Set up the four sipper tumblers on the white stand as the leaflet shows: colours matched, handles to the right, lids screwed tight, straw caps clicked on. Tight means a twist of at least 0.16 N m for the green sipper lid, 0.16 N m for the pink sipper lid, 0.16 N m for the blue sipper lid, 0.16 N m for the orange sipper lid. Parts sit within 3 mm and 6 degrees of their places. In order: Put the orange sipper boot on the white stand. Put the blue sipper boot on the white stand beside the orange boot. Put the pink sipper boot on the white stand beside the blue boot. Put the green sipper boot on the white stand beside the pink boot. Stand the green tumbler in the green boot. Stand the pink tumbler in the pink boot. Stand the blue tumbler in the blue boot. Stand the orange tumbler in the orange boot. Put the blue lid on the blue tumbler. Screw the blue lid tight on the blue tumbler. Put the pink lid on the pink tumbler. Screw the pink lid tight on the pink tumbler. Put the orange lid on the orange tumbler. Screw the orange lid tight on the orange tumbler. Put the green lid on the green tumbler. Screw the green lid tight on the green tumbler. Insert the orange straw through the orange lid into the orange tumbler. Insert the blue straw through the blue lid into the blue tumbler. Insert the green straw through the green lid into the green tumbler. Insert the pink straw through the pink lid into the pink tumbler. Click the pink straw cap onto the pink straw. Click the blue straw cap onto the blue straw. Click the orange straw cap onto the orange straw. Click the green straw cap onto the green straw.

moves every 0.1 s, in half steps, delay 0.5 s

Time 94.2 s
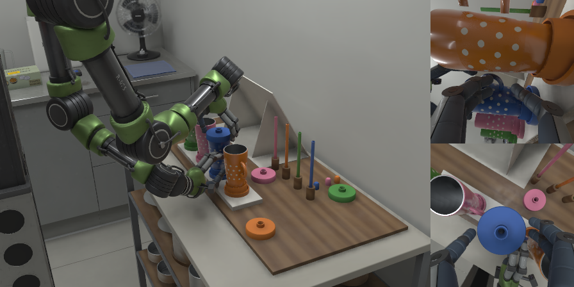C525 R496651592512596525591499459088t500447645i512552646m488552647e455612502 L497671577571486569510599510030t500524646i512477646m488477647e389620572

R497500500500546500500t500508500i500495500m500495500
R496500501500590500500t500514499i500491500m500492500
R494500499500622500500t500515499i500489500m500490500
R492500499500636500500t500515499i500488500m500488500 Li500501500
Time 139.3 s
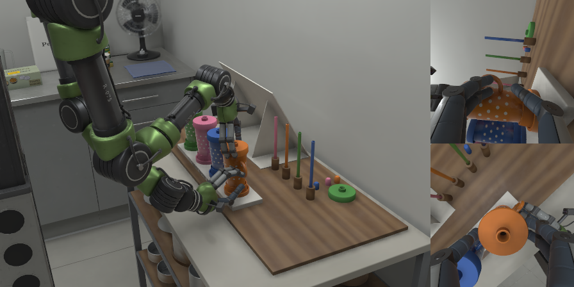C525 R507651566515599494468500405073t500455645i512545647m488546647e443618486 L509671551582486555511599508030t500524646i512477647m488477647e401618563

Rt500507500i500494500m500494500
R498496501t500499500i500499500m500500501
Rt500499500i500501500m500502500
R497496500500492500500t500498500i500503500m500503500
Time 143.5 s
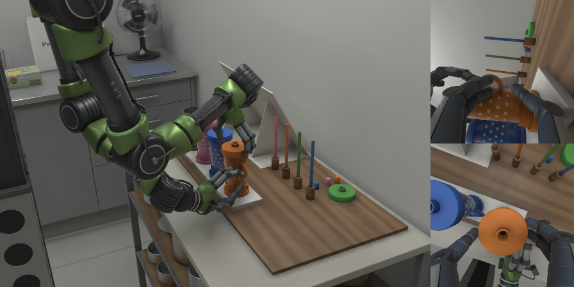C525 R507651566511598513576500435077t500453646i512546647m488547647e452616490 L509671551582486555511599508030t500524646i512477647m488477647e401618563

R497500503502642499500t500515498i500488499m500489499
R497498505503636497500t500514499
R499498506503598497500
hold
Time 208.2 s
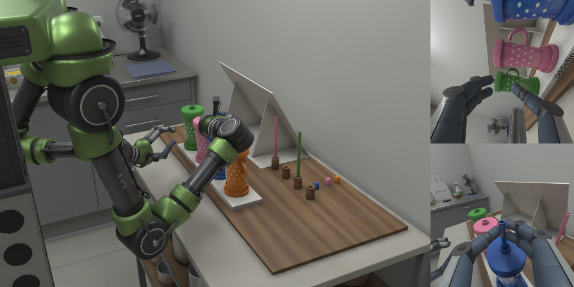C525 R496639591510520598599501489005t500489646i512511647m488512646e449668486 L455660608571487569510599509029t500524646i512477647m488477647e330650585

hold
R499500498500496500500t500506497i500493497m500494497 L500480497499494496500
R499500498500494500500t500502499i500498499m500498499 L503460500497484487500
Rt500499500i500501500m500501500 L508430506492466475500
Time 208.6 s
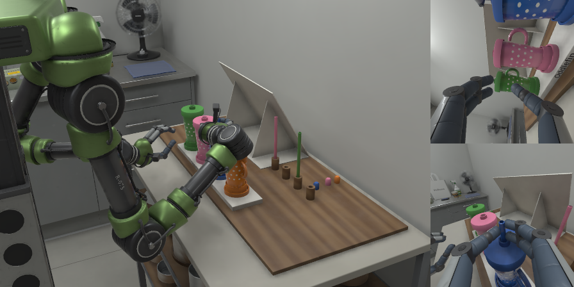C525 R496644591511520597599501489005t500489646i512511647m488512646e447668484 L455660608571487569510599509029t500524646i512477647m488477647e330650585

Rt500498500i500502500m500502500 L514410517487452462500
Rt500497500i500503500m500503500 L523398531481440448500
Rt500496500i500504500m500505500 L528396547478436438500
Rt500489500i500510500m500513501 L535402564474436431500
R499496498m500513501 L539412579472440425500
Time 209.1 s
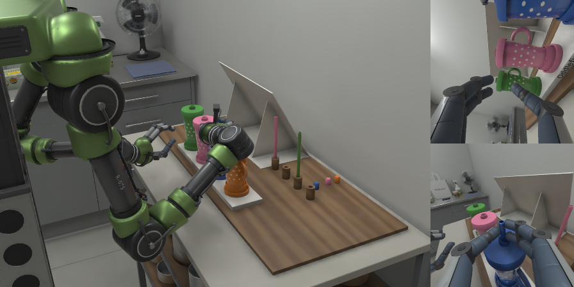C525 R496644591509520598600501491006t500489645i512511647m488512646e448668485 L455658608569485571512599509029t500524646i512477647m488477647e331651586

R499482498m500506500 L542424595472448419500
R499464498m500500499 L546434610474456415500
R500432497m500498500 L549444626476468414500
R509408495t500498500i500502500m500501500 L549454638475480417500
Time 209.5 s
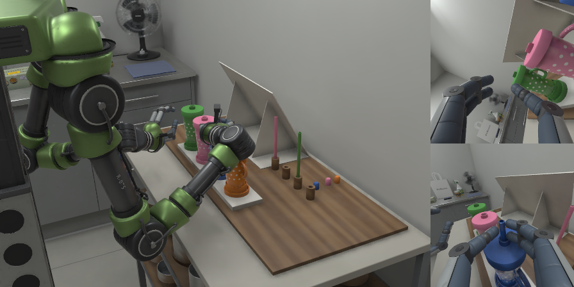C525 R496644591508520598600501492012t500485646i512515647m488515646e448668485 L458642613539479590535594507029t500524646i512477647m488477647e350662583

R547408487504500499500m500501500 L550466648477498428500
R588428474512502493500 L548478652476514442500
R620458463529508481500 L544496651475532461500
R635480453546514468500 L541508645472546476500
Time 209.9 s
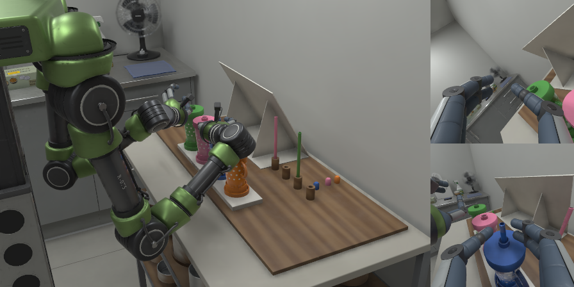C525 R496642591508520598600501491031t500476646i512523647m488525646e449668485 L464629628500486599570571510029t500524646i512477647m488477647e378670573

R639498448549520465500 L537524636468558493500
R637510447541524471500 L533536625461566503500
R636522448520526489500 L532554611453572513500
R634530452498526510500 L532570598447576518500
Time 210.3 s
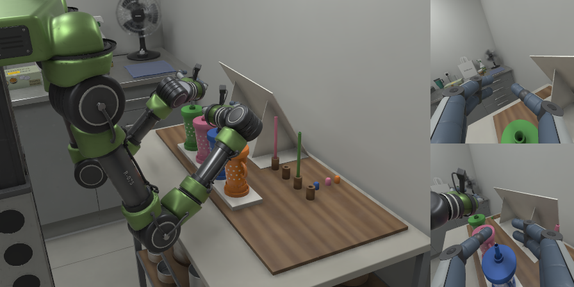C525 R502628589509518598600500491033t500474646i512525647m488525646e457665490 L473624652491503600593537508029t500524646i512477647m488477647e397670576

R626540458479526528500 L528586581443578521500
R614546466471522537500 L521596563438574522500
R585544477476516530500 L513600544437568521500
R554538487485510520500 L506598529440560521500
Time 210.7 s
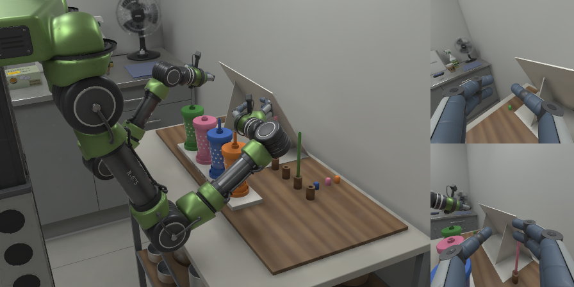C525 R526626581518491598597486481034t500474646i512525647m488525646e463664488 L480627676518521596593528476029t500524646i512477647m488477647e403668586

R525524492 L503582516449548516500
R509512495 L501562507462534513500
L498536501476520509500
L497516497488510505500
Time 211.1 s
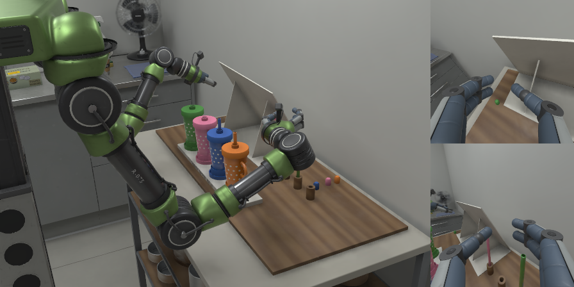C525 R548632574532500595595495468034t500474646i512525647m488525646e471661487 L487642690550552569570522432029t500524646i512477647m488477647e409661606

hold
hold
hold
hold
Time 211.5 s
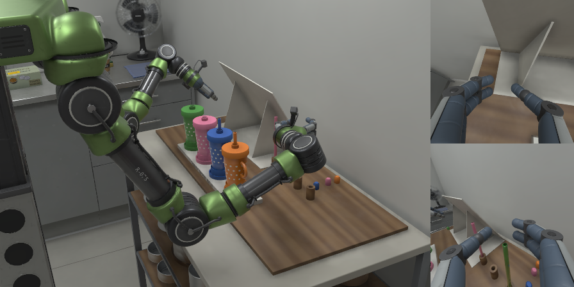C525 R555638573535509593593501464034t500474646i512525647m488525646e474659487 L488658694559574533545504411029t500524646i512477647m488477647e412653621

hold
R499510498
R497522497t500505500i500495500m500496500
R497542497i500494500m500495500
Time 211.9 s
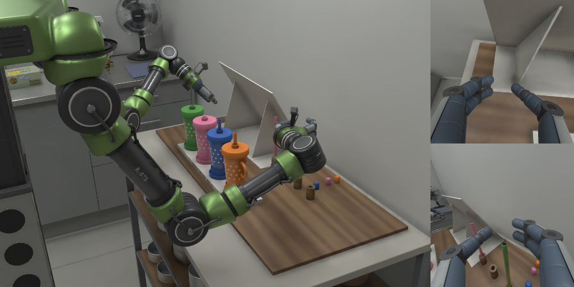C525 R555638573536509593593501464034t500474646i512525647m488525646e474659487 L488660693559577526541500409029t500524646i512477647m488477647e412651624

R497554497t500506500i500494500
R499554498t500506500i500494500m500495500
R499544498t500506500i500494500m500495500
R500526497t500506500i500494500m500495500
Rt500506500i500494500m500495500
R499504496t500506500i500494499m500495500
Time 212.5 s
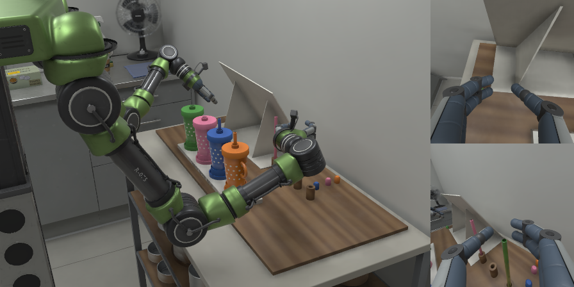C525 R555641573536509593593500464027t500478646i512521647m488522646e473660487 L488660693559577526541500409029t500524646i512477647m488477647e412651624

Rt500506500i500494499m500495500
Rt500500499i500499499m500495500
Rt500503499i500497499m500499500
Rt500507497i500494498m500497498
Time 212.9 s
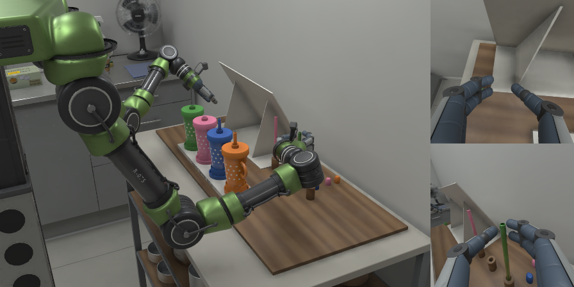C525 R555649573536509593593501464014t500485646i512514647m488517646e472661486 L488660693559577526541500409029t500524646i512477647m488477647e412651624

Rt500511495i500492497m500495497
Rt500511495i500491496m500493497
hold
R499490498
R499476498
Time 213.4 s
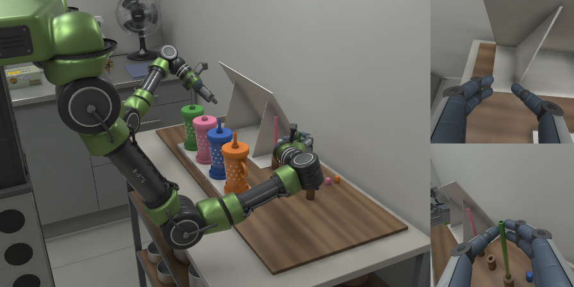C525 R555649573536509593593501464007t500487646i512511647m488512647e471661486 L488660693559577526541500409029t500524646i512477647m488477647e412651624

R499446498
R497410500
R483388517
R459384544502504499500
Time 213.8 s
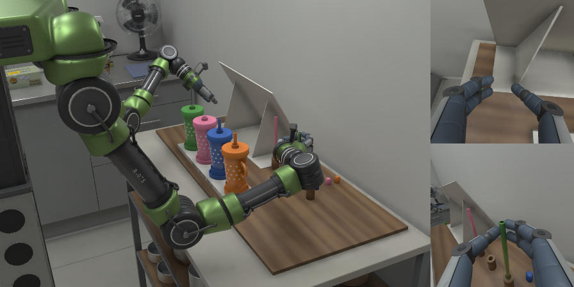C525 R555649573536509593593501464005t500490645i512511647m488512646e471661486 L488660693559577526541500409029t500524646i512477647m488477647e412651624

R433398573502510499500
R417412594502516499500
R406426603500520500500
R401436607500520500500
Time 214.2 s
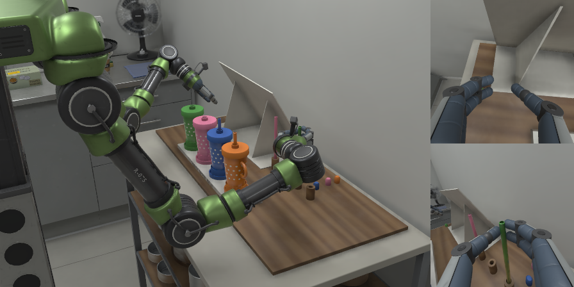C525 R555642573536509593593501464005t500490645i512511647m488512646e473660486 L488660693559577526541500409029t500524646i512477647m488477647e412651624

R399444607502520499500
R396448606502518499500
R394452608502516499500
R393454606502512499500
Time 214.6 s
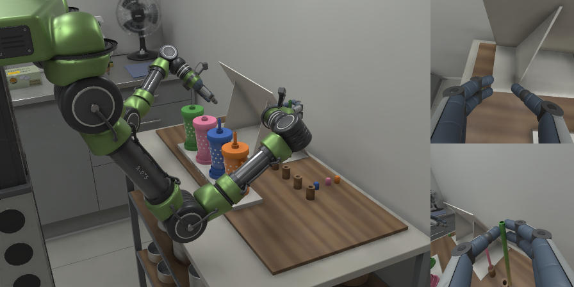C525 R547625583540509591592500460005t500490645i512511647m488512646e472660491 L488660693559577526541500409029t500524646i512477647m488477647e412651624

R393456606
R392460605
R389462604501496502500
R389466604500490500500
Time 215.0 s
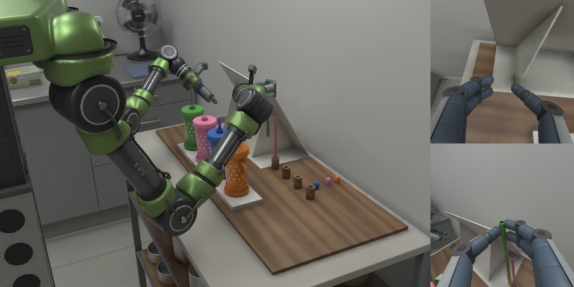C525 R531616602551509586586500449005t500490645i512511647m488512646e464660499 L488660693559577526541500409029t500524646i512477647m488477647e412651624

R388470603500486500500
R386474601500484500500
R385478597500484500500t500509497m500492497
R389482591500486500500
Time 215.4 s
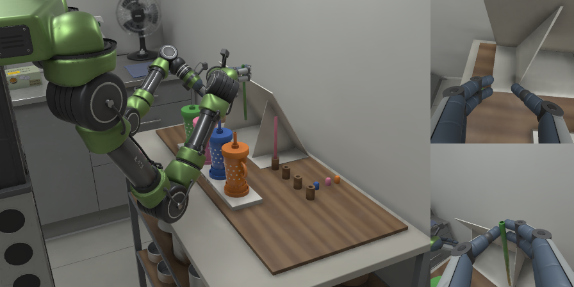C525 R513608620555509583583500445005t500490645i512511647m488512646e459658510 L488660693559577526541500409029t500524646i512477647m488477647e412651624

R405488576502488499500
R426494555
R454498532
R475498513
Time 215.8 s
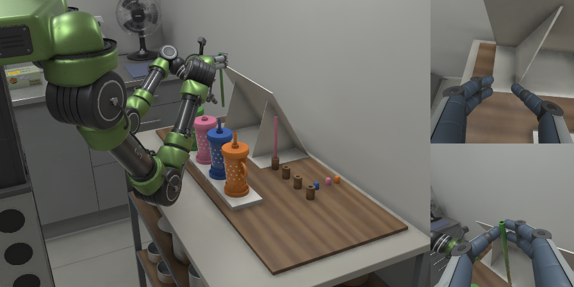C525 R495604638550509586586500450005t500490645i512511647m488512646e455654521 L488660693559577526541500409029t500524646i512477647m488477647e412651624

hold
hold
hold
hold
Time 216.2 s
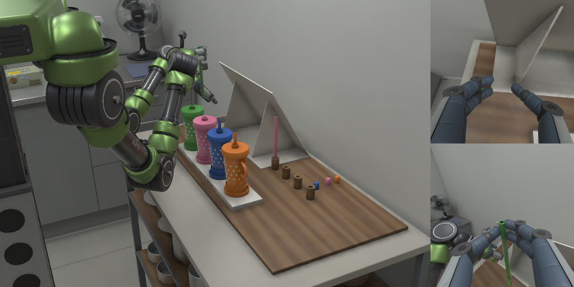C525 R479602653544509589590500456005t500490645i512511647m488512646e450649529 L488660694559577526541500409029t500524646i512477647m488477647e412651624

hold
hold
hold
R501498494
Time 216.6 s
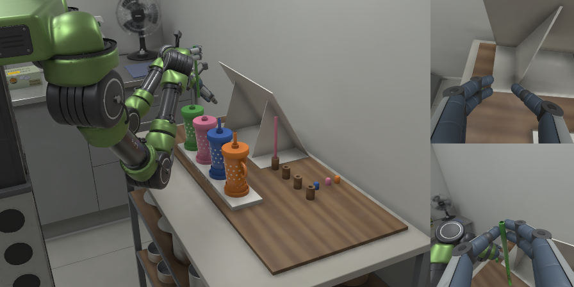C525 R476602655544509590590500456005t500490645i512511647m488512646e449649530 L488660693559577526541500409029t500524646i512477647m488477647e412651623

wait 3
R494498487500500503500
R488498476
R480500460500500503500
R475500448500500503500
R475502448498500504500
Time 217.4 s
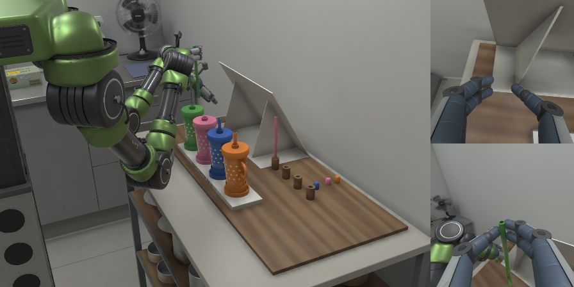C525 R476602654544509590590500456005t500490645i512511647m488512646e449649530 L488660693559577526541500409029t500524646i512477647m488477647e412651624

R480502457
R488510473500500503500
R494518487
R498526494
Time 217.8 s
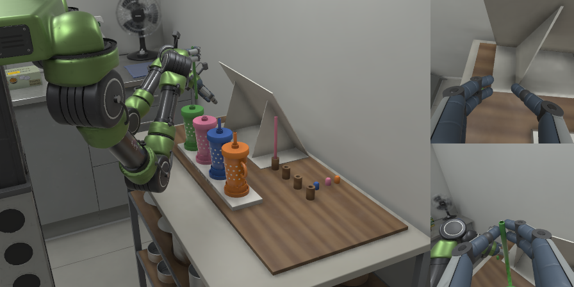C525 R474602651543509590590501456005t500490645i512511647m488512646e448650528 L488660693559577526541500409029t500524646i512477647m488477647e412651624

R499534496
R499544496
R499556496
R499580496
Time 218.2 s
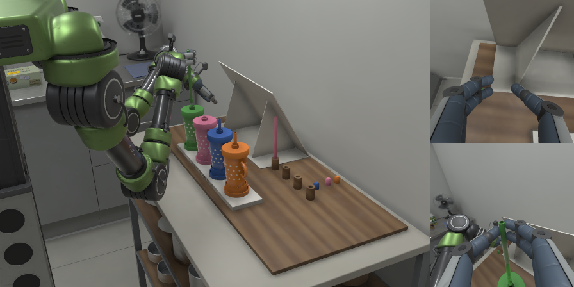C525 R471603644543511590590503456005t500490645i512511647m488512646e446654524 L488660693559577526541500409029t500524646i512477647m488477647e412651624

R500600497
R499612498
R500610497
R499596496
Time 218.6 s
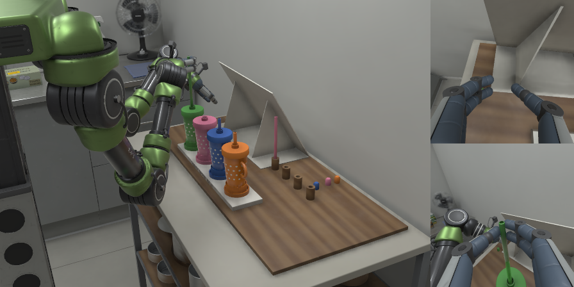C525 R471609644543511590590503456005t500490645i512511647m488512646e445656521 L488660693559577526541500409029t500524646i512477647m488477647e412651624

R499580496
R497564497
R497552497
R497538497
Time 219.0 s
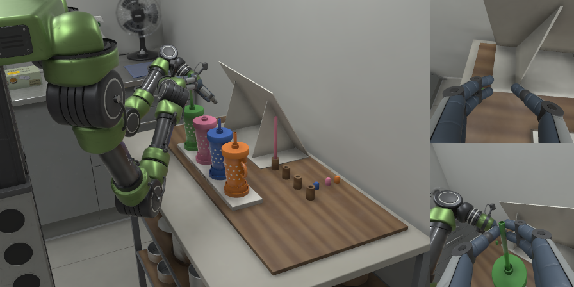C525 R471626644543511590590503456005t500490645i512511647m488512646e443660514 L488660693559577526541500409029t500524646i512477647m488477647e412651624

R499526496
hold
hold
Rt500508497m500491496
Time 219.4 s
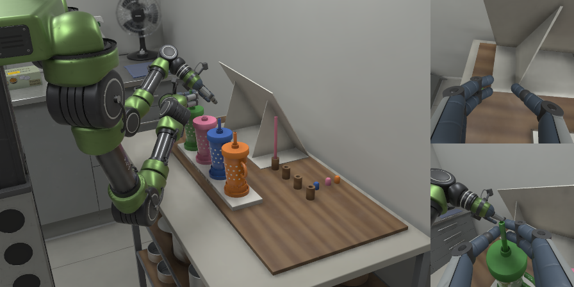C525 R471639644543511590590503456005t500490645i512511647m488512646e442663508 L488660693559577526541500409029t500524646i512477647m488477647e412651624

R499500498
hold
hold
hold
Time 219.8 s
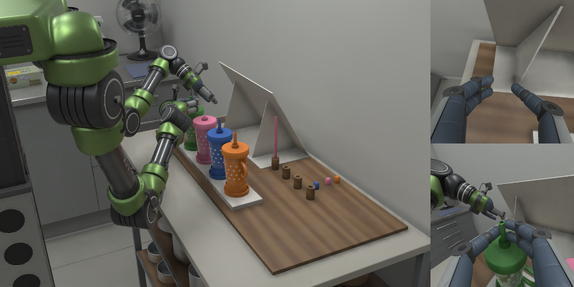C525 R471644644543511590590503456005t500490645i512511647m488512646e442663506 L488660693559577526541500409029t500524646i512477647m488477647e412651624

R499500496500498500500t500504498i500496498m500496498 Lt500502500i500498500m500498500
R499498496500496500500t500499500i500499500m500499500
Rt500499500i500501500m500501500 Lt500502500i500498500
Rt500498500i500503500m500503500
Rt500497500i500504500m500504500
Rt500491500i500508500m500508500
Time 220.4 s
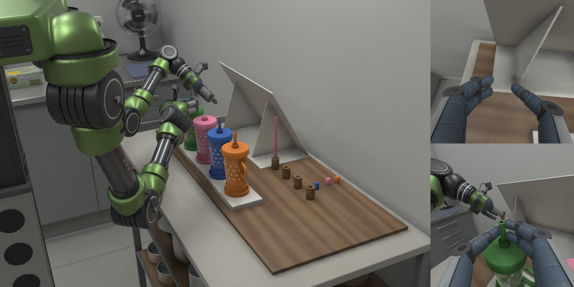C525 R471644645543511590590503456005t500490646i512511647m488512646e442663507 L488660693559577526541500409030t500524646i512477647m488477647e412651624

Rt500489500i500509500m500510500
R497496497m500506500
R497482497
R499464496
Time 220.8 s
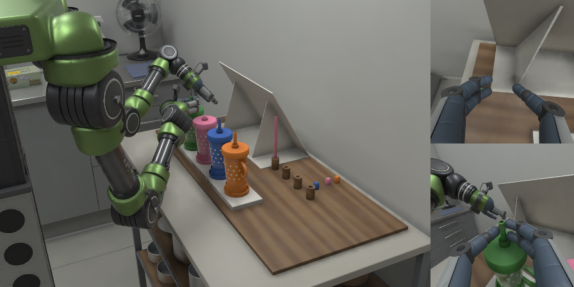C525 R471644644542511590591503458010t500487646i512513647m488514646e442663507 L488660693559577526541500409034t500526646i512475647m488475647e412651624

R499428493502500499500
R502404483503502497500 L499496496
R507412442506506495500 L503488487502498499500
R510446399509510492500 L508476472502496496500
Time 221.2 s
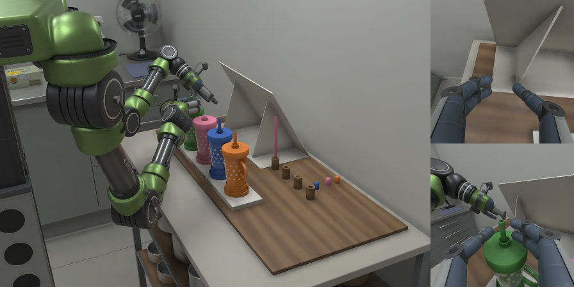C525 R471644644542511590591503458029t500476646i512522647m488523646e442663507 L488660693559577526541500409034t500526646i512475647m488475647e412651624

R510490365512514493500 L516458440504494492500
R509518350515514493500 L522442407505492491500
R506538347513512494500 L525434379515498493500
R505550348512510495500 L523432362524502498500
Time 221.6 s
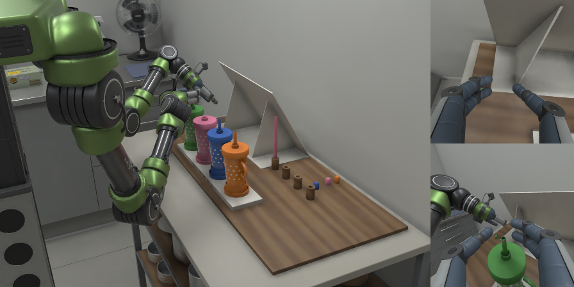C525 R471632643542509590591502458030t500476646i512523647m488523646e442662509 L488660693559577526541500409034t500526646i512475647m488475647e412651624

R505556351509508495500 L521438353537504501500
R507558352 L518444348544504503500
R509560353502502499500 L515452342547498503500
R510560352497498500500 L513458339546492499500
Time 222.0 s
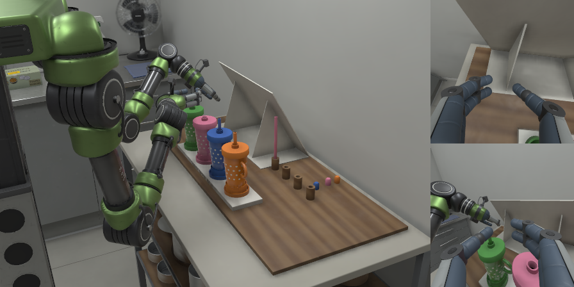C525 R473630622548502588588502452030t500476646i512523647m488523646e439667494 L491653684561574530544500410034t500526646i512475647m488475647e412654619

R513558352494496502500 L516466337535480492500
R516556352491494502500 L520476339523468484500
R519554353489492506500 L534484343507454474500
R524552356489492506500 L550494350493444467500
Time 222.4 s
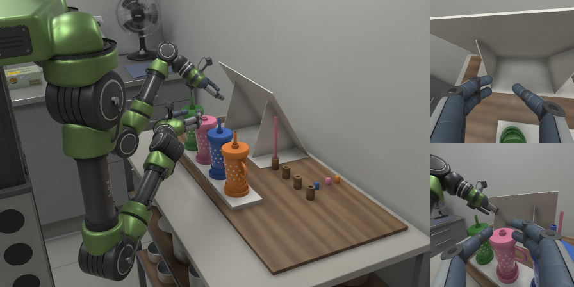C525 R474639597551497586586502449030t500476646i512523647m488523646e431670468 L495643660561566544543520412034t500526646i512475647m488475647e413661605

R527548363491492508500 L577500367481432464500
R530542377491492508500 L604506384476424465500
R528534405 L628504407477418469500
R523528434497496505500 L646500429482416476500
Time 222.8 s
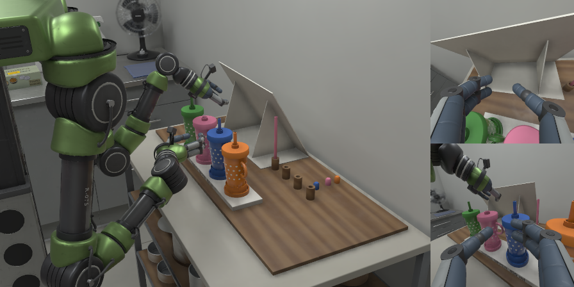C525 R477649573549502587587501451030t500476646i512523647m488523646e417666449 L498638633556554563555533423034t500526646i512475647m488475647e409667587

R515518462 L650494452491422479500
L641488470497432484500
L609488485501454489500
L574488496502474493500
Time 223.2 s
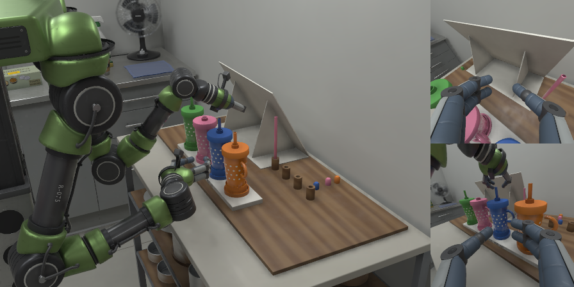C525 R481657551544509589590502455030t500476646i512523647m488523646e398661451 L511638613537552577585514450034t500526646i512475647m488475647e411667575

L538492502
hold
hold
R498500501
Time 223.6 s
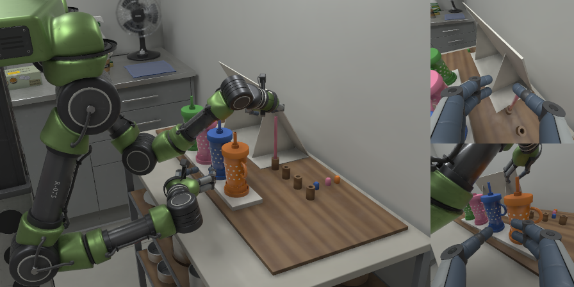C525 R484660544543510590590503457030t500476646i512523647m488523646e394661459 L535638605507554584600502490034t500526646i512475647m488475647e438655568

hold
hold
hold
hold
